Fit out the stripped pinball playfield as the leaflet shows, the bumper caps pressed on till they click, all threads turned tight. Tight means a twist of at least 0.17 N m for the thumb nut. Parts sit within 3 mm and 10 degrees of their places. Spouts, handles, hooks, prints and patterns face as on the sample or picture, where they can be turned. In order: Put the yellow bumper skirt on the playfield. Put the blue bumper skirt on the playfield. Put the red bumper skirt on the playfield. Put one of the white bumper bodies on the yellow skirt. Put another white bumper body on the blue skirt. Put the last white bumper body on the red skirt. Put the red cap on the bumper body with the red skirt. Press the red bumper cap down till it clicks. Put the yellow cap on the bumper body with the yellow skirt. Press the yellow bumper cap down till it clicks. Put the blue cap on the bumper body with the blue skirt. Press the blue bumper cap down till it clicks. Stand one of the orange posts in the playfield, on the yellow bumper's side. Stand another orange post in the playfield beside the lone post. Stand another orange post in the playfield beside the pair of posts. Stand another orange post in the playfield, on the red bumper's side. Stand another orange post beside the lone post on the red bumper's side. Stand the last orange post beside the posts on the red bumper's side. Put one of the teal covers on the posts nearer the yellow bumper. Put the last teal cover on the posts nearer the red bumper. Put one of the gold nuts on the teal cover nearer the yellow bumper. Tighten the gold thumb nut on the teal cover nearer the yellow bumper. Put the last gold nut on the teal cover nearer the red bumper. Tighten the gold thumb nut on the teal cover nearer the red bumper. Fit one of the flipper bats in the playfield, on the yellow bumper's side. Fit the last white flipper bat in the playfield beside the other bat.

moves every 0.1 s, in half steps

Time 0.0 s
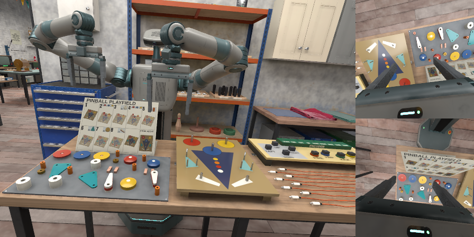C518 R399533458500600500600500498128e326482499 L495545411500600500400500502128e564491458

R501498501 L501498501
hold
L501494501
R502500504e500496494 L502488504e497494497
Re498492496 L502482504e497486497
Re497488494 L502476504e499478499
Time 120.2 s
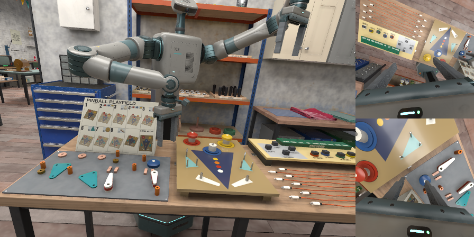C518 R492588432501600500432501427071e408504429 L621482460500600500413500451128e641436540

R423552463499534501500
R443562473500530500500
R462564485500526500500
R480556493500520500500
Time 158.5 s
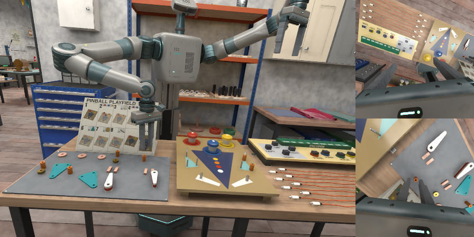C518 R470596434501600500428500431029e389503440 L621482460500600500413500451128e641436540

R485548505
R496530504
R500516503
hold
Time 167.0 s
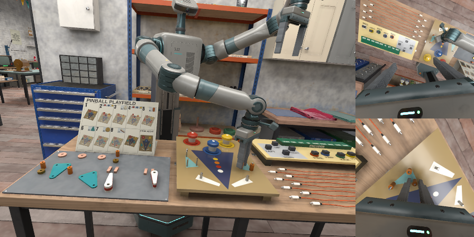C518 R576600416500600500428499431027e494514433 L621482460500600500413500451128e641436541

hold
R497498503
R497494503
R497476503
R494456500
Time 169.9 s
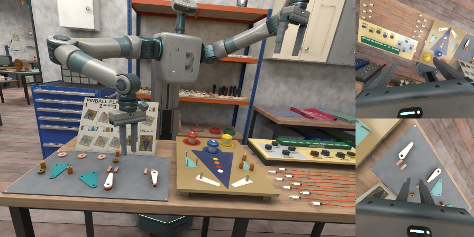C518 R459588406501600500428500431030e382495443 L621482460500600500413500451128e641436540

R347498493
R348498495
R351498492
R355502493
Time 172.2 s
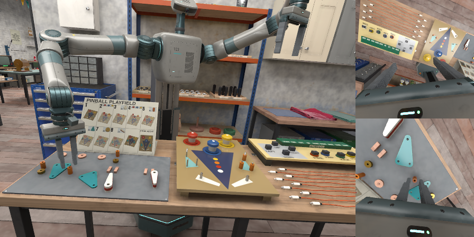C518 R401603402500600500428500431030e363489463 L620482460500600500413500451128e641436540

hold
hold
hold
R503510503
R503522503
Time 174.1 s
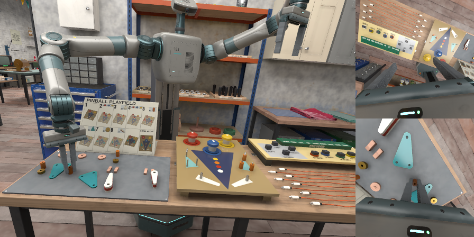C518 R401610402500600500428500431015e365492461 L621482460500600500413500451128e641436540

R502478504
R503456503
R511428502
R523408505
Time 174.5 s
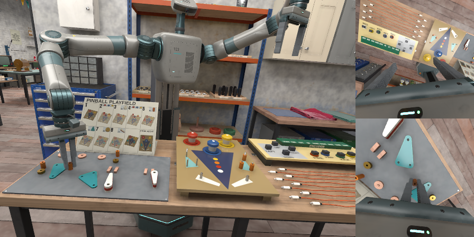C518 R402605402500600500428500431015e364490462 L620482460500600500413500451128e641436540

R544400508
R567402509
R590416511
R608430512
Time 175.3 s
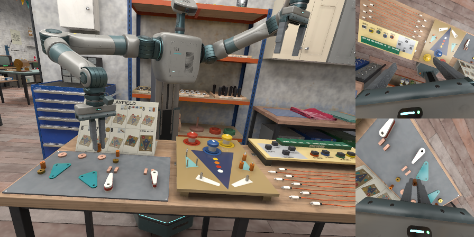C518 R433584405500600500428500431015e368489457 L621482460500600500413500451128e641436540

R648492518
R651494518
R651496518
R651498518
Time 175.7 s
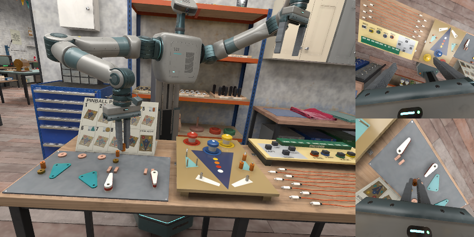C518 R453583407500600500428500431015e380493445 L621482460500600500413500451128e641436540

R651498518e608528422
R652498517e614522425
R652496517499500499500
R652496517
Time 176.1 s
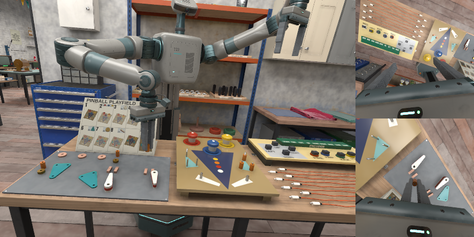C518 R479583410500600500428500431015e396497434 L621482460500600500413500451128e641436540

R651498518
R651498518
R648498518
R644498517
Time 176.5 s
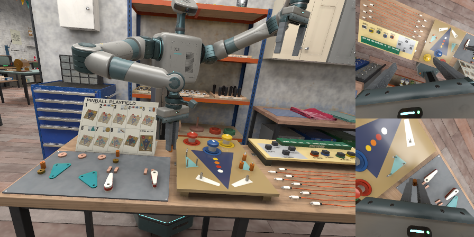C518 R502584412500600500428500431015e416501426 L621482460500600500413500451128e641436540

R637500516
R627502515
R614506514e615512483
R597512512
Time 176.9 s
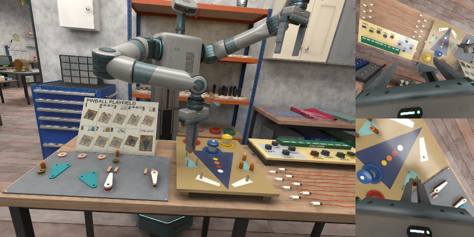C518 R522584415500600500428500431015e435504422 L621482460500600500413500451128e641436540

R567518509
R538522505
R514520502
R503514503
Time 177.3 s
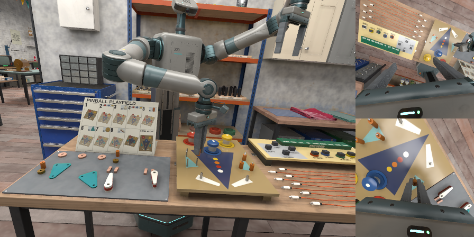C518 R528588415500600500428500431015e444506421 L621482460500600500413500451128e641436540

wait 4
R499498501
hold
R497498500
hold
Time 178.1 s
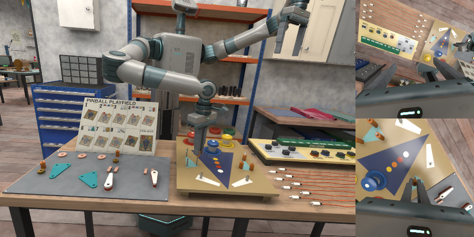C518 R528588415500600500428500431015e444507421 L621482460500600500413500451128e641436540

hold
hold
R499506501
R499514501500500503500
R499522501
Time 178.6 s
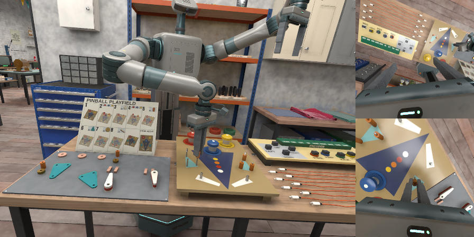C518 R528590415500600500428500431015e444507421 L621482460500600500413500451128e641436540

R499528501
R499538501500500500500
R499546501
R499544501
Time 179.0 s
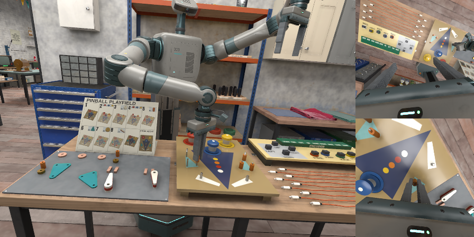C518 R528596415499600500428500431015e445510422 L621482460500600500413500451128e641436540

R499538501
R499524501
R499512501
hold
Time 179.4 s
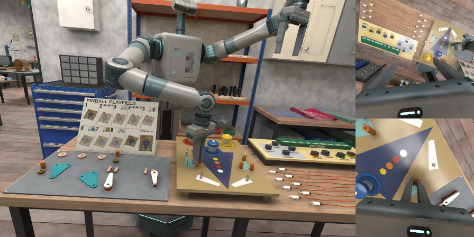C518 R528600415500600500428500431015e446513423 L621482460500600500413500451128e641436540

hold
hold
R499500501500500500514
hold
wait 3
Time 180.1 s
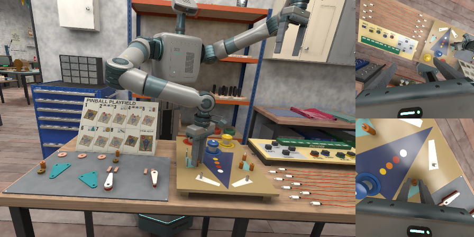C518 R528600415500600500428500431029e446513423 L621482460500600500413500451128e641436540

hold
R499494501
R497476503
R494456503
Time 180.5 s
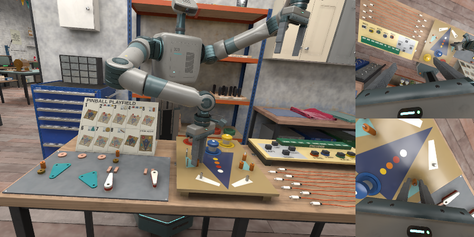C518 R528599415500600500428500431029e446513423 L621482460500600500413500451128e641436540

R476436508
R453430514500502500500
R419440524500504500500
R390460532500506500500
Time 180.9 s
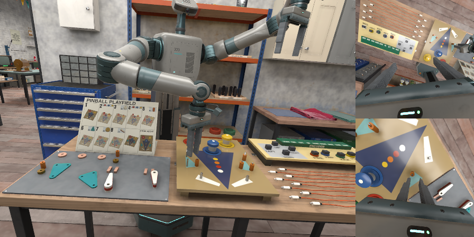C518 R521589417500600500427500431029e439508422 L621482460500600500413500451128e641436540

R367478539500508500500
R356490543500508500500e366482529
R351496546500508500500e360478538
R351498546501508501500
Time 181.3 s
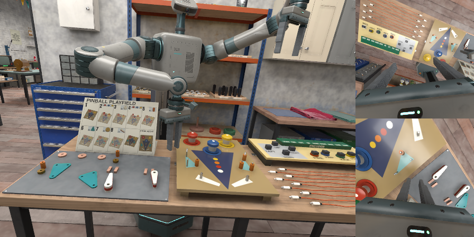C518 R502588422500600499425500434029e418505426 L621482460500600500413500451128e641436540

R351498546501508501500
R351498546501508501500
R351498546
R351498546500506500500
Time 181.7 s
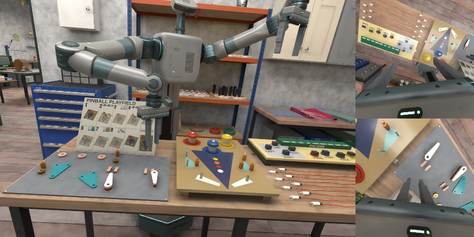C518 R476588429500600499422500437029e396501435 L621482460500600500413500451128e641436540

R351500546500508500500
R355502544500508500500
R362510542501508501500
R372516540501506501500
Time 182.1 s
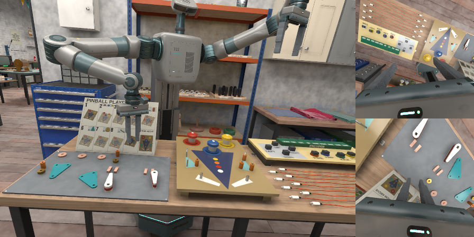C518 R456588434500600499420500440029e376495449 L620482460500600500413500451128e641436540

R383528537501506501500
R398540532500506500500
R422554524
R446560518500504500500
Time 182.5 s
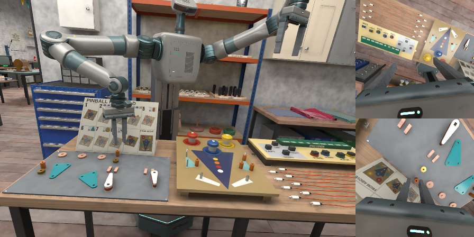C518 R439594439500600500418500443029e365491461 L620482460500600500413500451128e641436540

R468556511
R486546506
R496530504
R500518503
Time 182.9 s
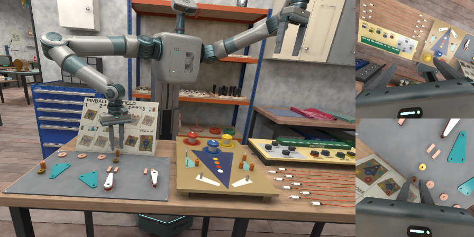C518 R435602440500600500417500444029e365492461 L621482460500600500413500451128e641436540

hold
hold
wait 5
R503496503
hold
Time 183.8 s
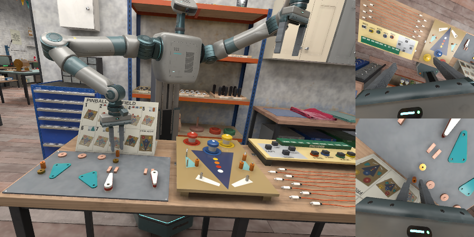C518 R435603440500600500417500444029e365492461 L621482460500600500413500451128e641436540

hold
hold
hold
R500512503500502500500
R502524504
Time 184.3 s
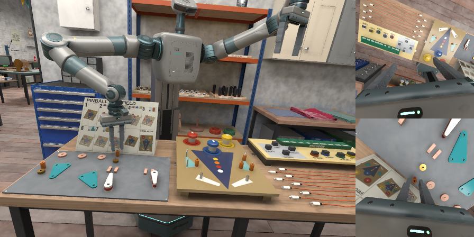C518 R436603440500600500417500444029e365493461 L621482460500600500413500451128e641436540

R502532504
R500532503
R500524503
R500516503
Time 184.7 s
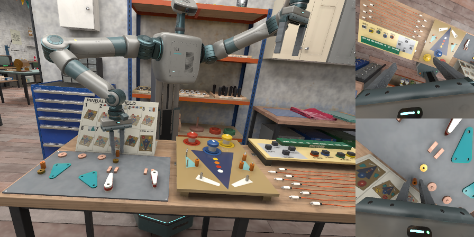C518 R436608440500600500417500444029e366495459 L621482460500600500413500451128e641436540

R500508503
hold
R500500503
hold
hold
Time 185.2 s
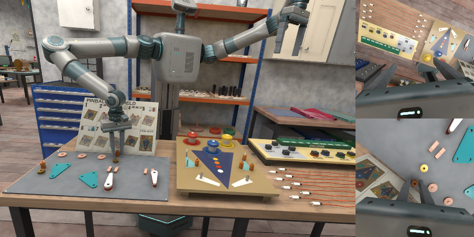C518 R436610440500600500417500444029e367496459 L621482460500600500413500451128e641436540

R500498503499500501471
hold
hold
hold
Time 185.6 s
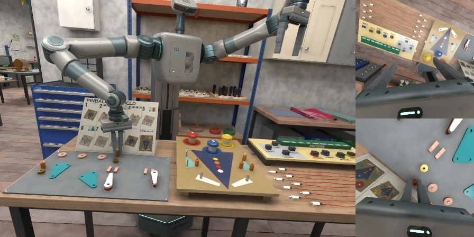C518 R436610441500600499417500444015e367496459 L621482460500600500413500451128e641436540

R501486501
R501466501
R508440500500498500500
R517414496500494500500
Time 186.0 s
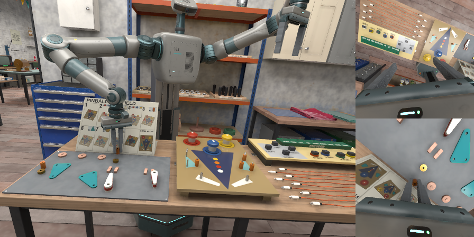C518 R436605440500600499417500444016e366494460 L620482460500600500413500451128e641436540

R536400490500492500500
R556398483501490501500e517488475
R582410475501490501500e543500447
R603426467500490500500
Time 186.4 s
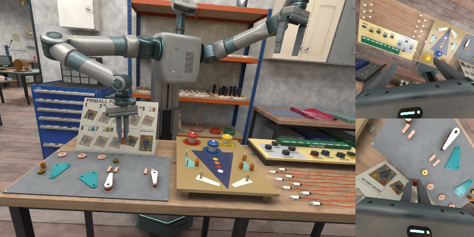C518 R445590437500600500420500440015e367492458 L620482460500600500413500451128e641436540

R620444460500490500500
R631460457500488500500
R639474453500488500500
R645484453500488500500
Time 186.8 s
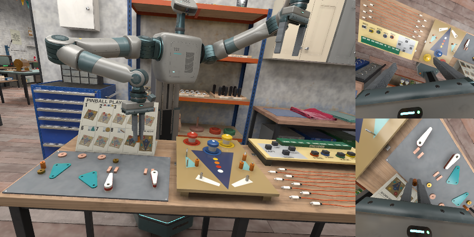C518 R462584431500600500423500436015e381495444 L621482460500600500413500451128e641436540

R649492452500488500500
R650496450499488499500
R649496452499488499500e645524426
R646498452499488499500e645516435
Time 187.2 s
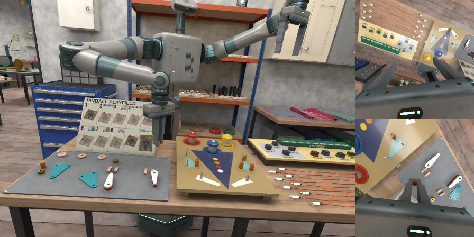C518 R488584422500600501428500431015e402501431 L621482460500600500413500451128e641436540

R641500455497490500500
R634500457497490500500
R624504461499490499500
R611506463499490499500
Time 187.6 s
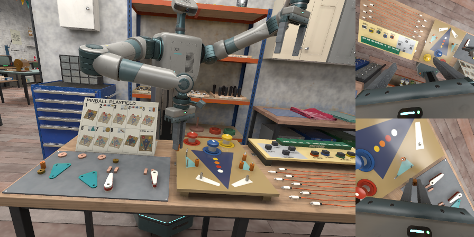C518 R506584416499600500431500427015e423503424 L621482460500600500413500451128e641436540

R588514472
R557520482
R529522491499498499500
R510518498
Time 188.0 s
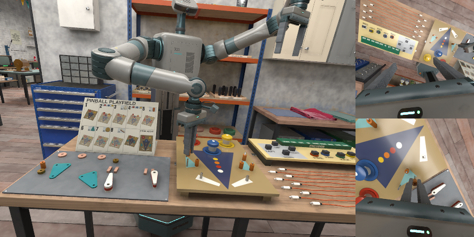C518 R518587412499600500434500425015e434505422 L621482460500600500413500451128e641436540

hold
hold
hold
R499500501
hold
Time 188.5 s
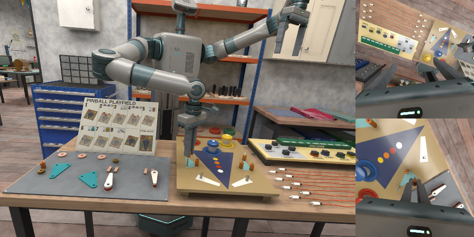C518 R518589412500600500434500425015e435506422 L621482460500600500413500451128e641436540

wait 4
R497498503
hold
hold
hold
R499506501
R499512501
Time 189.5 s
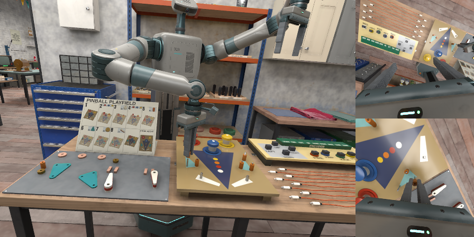C518 R518589412500600500434500425015e435506422 L621482460500600500413500451128e641436540

R499522501
R499528501
R499538501
R499544501
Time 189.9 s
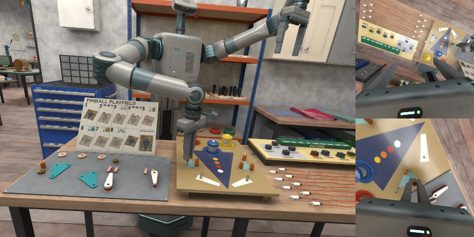C518 R518594412500600500434500425015e435508423 L621482460500600500413500451128e641436540

R499544501
R499538501
R500524500
hold
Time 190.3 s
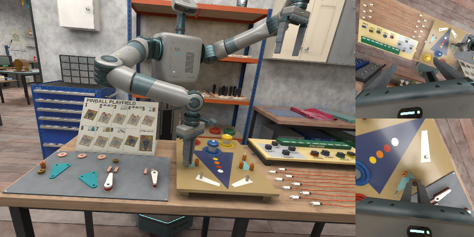C518 R518599412500600500434500425015e436511423 L621482460500600500413500451128e641436540

R500504503
hold
hold
hold
R499500501500498500513
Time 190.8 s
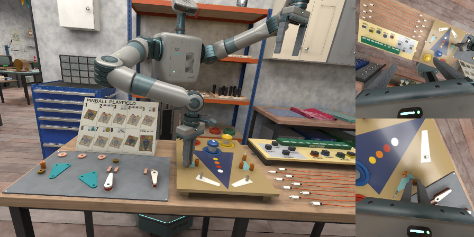C518 R518600412500600500434500425015e436512423 L621482460500600500413500451128e641436540

hold
hold
R500498503500500500500
R500494503
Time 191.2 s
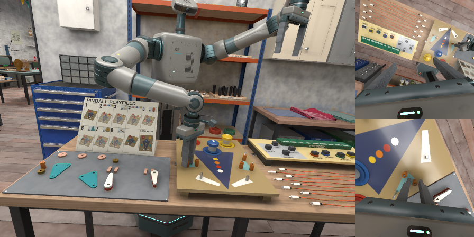C518 R518600412500600500434500425028e436512423 L621482460500600500413500451128e641436540

R500476503
R496454502
R475436501
R448428501
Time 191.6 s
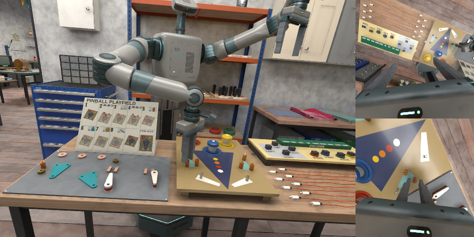C518 R516594412500600500434500425028e435509423 L621482460500600500413500451128e641436540

R412440499e418458507
R382460499e392462518
R358480499
R347490499
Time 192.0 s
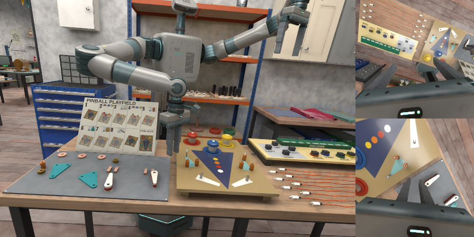C518 R502588412500600499434499425028e419503425 L621482460500600500413500451128e641436540

R344496499
R343496498
R343496498
R341498499
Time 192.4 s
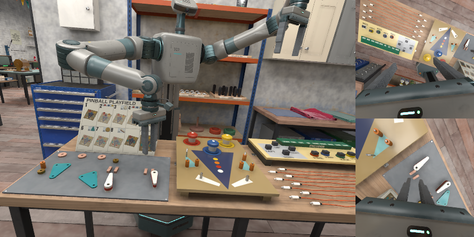C518 R478588411500600500434500425028e398500433 L621482460500600500413500451128e641436540

R341498499
R341498499
R341498499
R343498501
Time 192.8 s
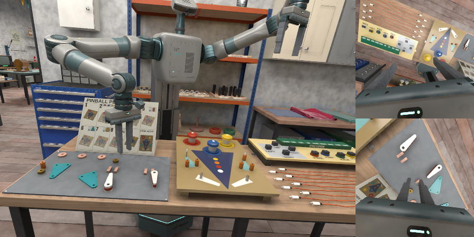C518 R453588410500600500434500425028e380495446 L620482460500600500413500451128e641436540

R341498499
R343496498
R341498499
R344496499500500500500
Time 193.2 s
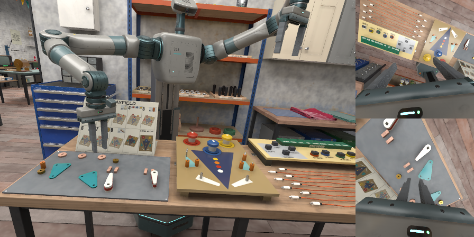C518 R426588409500600500434500425028e366489459 L620482460500600500413500451128e641436540

R343496501
R344496499
R344498499
R347502499
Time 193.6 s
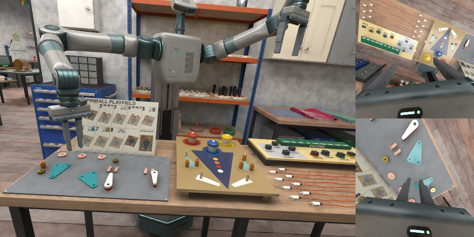C518 R402588408501600500434501425028e358484470 L620482460500600500413500451128e641436540

R353506499
R361514498e482490535 Le498500496
R374526499
R391538498
